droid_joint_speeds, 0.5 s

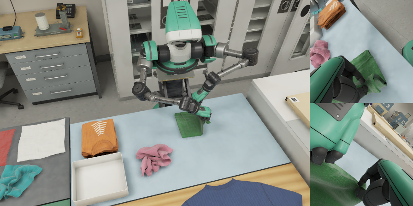R joints 85 21 -59 76 98 -72 -43, 574 46 917, 1 19 -98, 1 98 19, 0, tips 16 39 123, 16 58 125, 6 45 63, -10 43 56, -22 42 51. L joints 119 45 -99 114 110 -63 -21, 437 48 914, -1 19 -98, -7 98 19, 0, tips 15 -38 123, 16 -57 124, 7 -45 63, -10 -43 56, -22 -42 51. Torso joints 164. Base. Camera 1510 -416 2077, -69 12 -71, 17 98 -1

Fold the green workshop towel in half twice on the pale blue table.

[0.00, 0.00, 0.01, -0.02, 0.02, -0.01, -0.02, 1.00, 0.000, 0.000, 0.000, 0.000, 0.000, 0.000, 0.000, 0.000, 0.000, 0.000, 0.000, 0.000, 0.000, 0.000, 0.000, -0.01, 0.00, 0.01, 0.00, 0.00, -0.01, 0.00, 1.00, 0.000, 0.000, 0.000, 0.000, 0.000, 0.000, 0.000, 0.000, 0.000, 0.000, 0.000, 0.000, 0.000, 0.000, 0.000, 0.000, 0.000, 0.000, 0.000]
